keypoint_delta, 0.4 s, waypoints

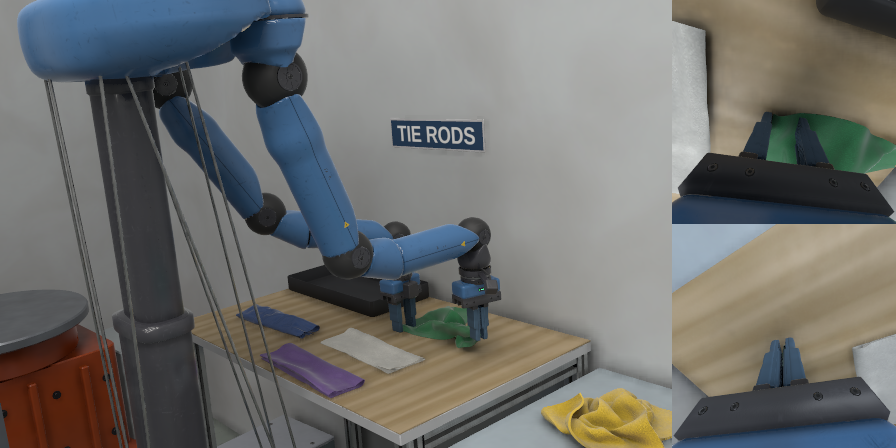R 256 632 1623, 0 100 0, -93 0 -38, 7. L 106 671 1830, 2 100 2, 77 -3 64, 35. Base. Camera 1544, -2 22 98, 100 9 0

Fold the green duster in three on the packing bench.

R500500500496500499504500502 L504502503491501494504500504 B500500500
